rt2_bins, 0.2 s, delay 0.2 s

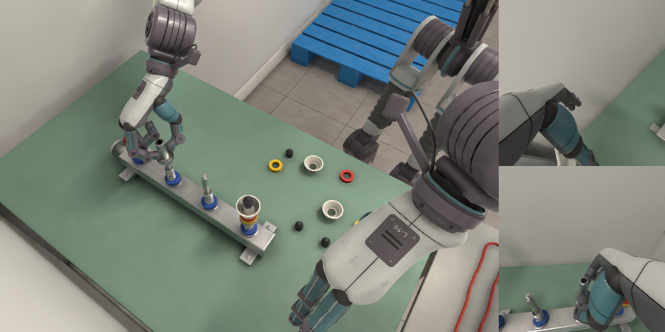R 760 -197 162, 7 46 -89, 99 -13 1, 6, tips 24 38 133, 27 71 135, 9 56 78. L 729 242 323, 0 0 -100, -100 0 0, 119, tips 21 13 152, 30 -130 154, 6 -130 154. Base. Camera 900 271 794, -35 -43 -83, -77 64 -2

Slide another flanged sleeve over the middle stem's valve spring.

0 128 128 119 128 128 128 255 127 125 129 128 131 129 128 128 128 128 128 128 128 128 128 0 128 128 128 128 128 128 128 128 128 128 128 128
